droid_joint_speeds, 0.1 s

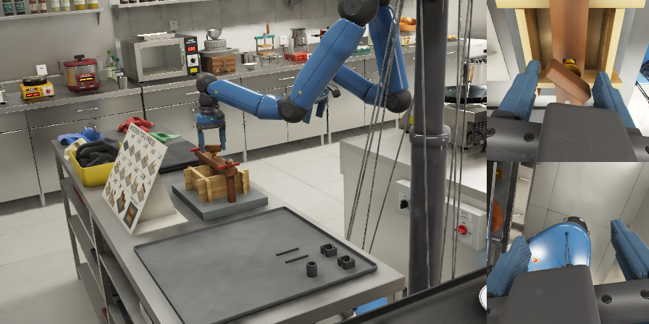R joints 20 -21 140 0 -104 -1, 325 -302 200, 24 -8 -97, -32 -95 0, 94. L joints -11 29 80 0 -109 -46, 594 121 194, 0 0 -100, -84 -55 0, 63. Torso joints 834. Base. Camera -110 1787 719, 32 -90 -31, -95 -31 -7

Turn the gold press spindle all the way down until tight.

[0.00, 0.00, 0.00, 0.00, 0.00, 0.00, 0.00, 0.00, 0.03, -0.02, 0.00, -0.01, 2.17, 0.33, 0.000, 0.000, 0.000, 0.00]
